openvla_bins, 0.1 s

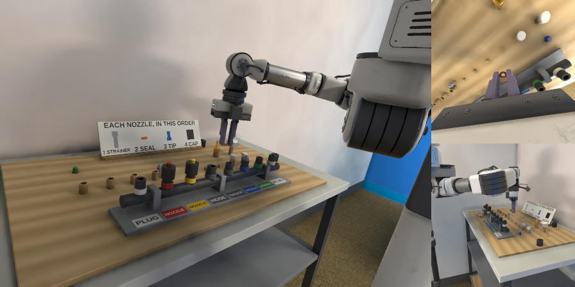R 32 -7 765, -15 95 28, 95 6 31, 15. Base. Camera 312, 14 -95 -28

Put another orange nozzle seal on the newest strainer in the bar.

139 128 111 128 125 127 25 128 128 128
